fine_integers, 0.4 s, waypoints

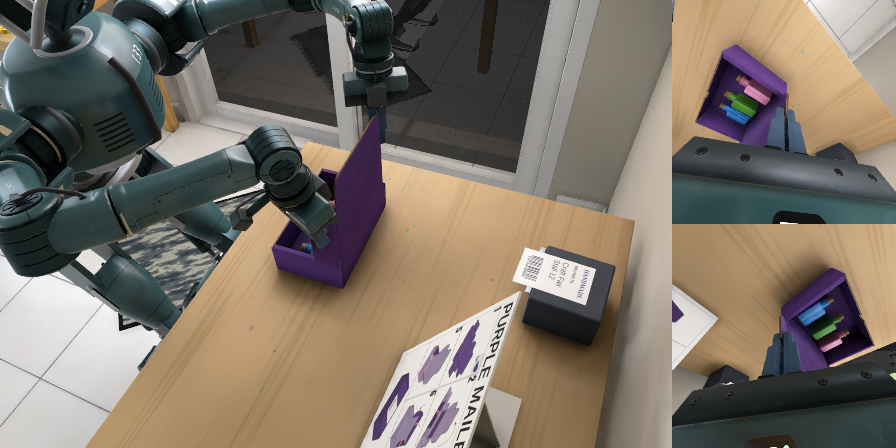R 550 -126 162, 11 19 -98, -88 47 -1, 2. L 556 136 162, 10 -20 -97, 91 41 1, 2. Base. Camera 854 -636 852, -31 59 -74, 92 38 -9
54957,-12570,16210,-15120,25230,1538,213,55622,13635,16152,15933,24682,-1715,214,0,0,0

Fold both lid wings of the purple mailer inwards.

53132,-9992,16345,-3259,28904,196,0,53575,11166,16152,4209,28783,-396,38,0,0,0
